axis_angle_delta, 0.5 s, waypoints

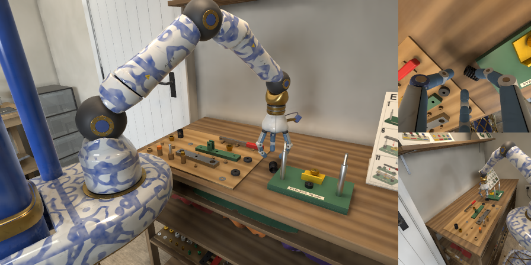R 577 -139 63, 0 1 -100, -81 -58 -1, 47, tips 0 -32 147, 27 16 146, -28 16 147. Base. Camera -104 -559 464, 59 72 -38, 76 -65 -6

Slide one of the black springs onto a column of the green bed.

position: 0.0 0.1 -2.0; rotation: -0.07 -0.08 0.99 0.2; gripper: 4.7; thumb: 0.0 0.0 0.0; index: 0.1 0.0 0.0; middle: 0.0 0.0 0.0
base: 0.0 0.0 0.0
